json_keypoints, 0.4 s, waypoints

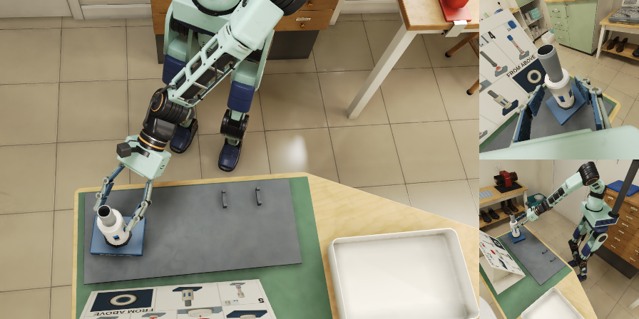R 676 4 160, 81 -14 -56, -18 -98 -1, 76. Camera 894 275 1216, -39 -5 -92, -34 93 10
{"arm": {"points": [578.8, 21.4, 227.2, 685.0, 51.3, 159.8, 667.8, -43.1, 159.2]}}

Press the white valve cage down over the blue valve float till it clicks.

{"arm": {"points": [507.4, 34.0, 268.0, 613.6, 63.9, 200.7, 596.3, -30.5, 200.1]}}
